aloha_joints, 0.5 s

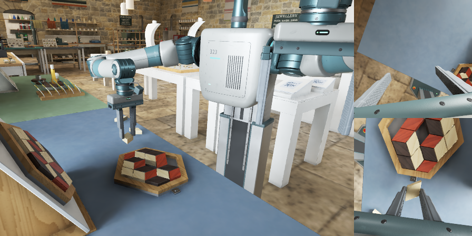R joints 71 54 -77 135 -100 96 -1, 431 -245 82, 0 0 -100, 99 -17 0, 38. L joints 108 63 -83 112 -74 108 -105, 507 380 316, 0 0 -100, 40 -92 0, 128. Torso joints 730. Base. Camera 956 476 458, -71 -62 -33, -66 75 2
[1.876, 1.107, -1.450, 1.950, -1.289, 1.880, -1.833, 1.00, 1.237, 0.945, -1.341, 2.362, -1.739, 1.681, -0.015, 0.29, 0.730, 0.000, 0.000, 0.000]

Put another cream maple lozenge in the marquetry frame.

[1.877, 1.108, -1.450, 1.952, -1.288, 1.879, -1.833, 1.00, 1.279, 0.580, -1.401, 2.221, -1.764, 1.717, -0.152, 0.27, 0.730, 0.000, 0.000, 0.000]
